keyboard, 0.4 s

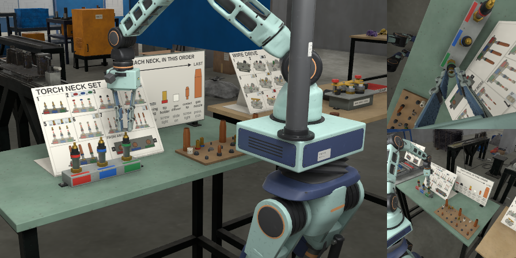R -221 430 1549, 0 100 0, -99 0 14, 19. Base. Camera 586, 0 28 96, 100 0 0

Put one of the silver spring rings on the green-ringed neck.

> f18 x19
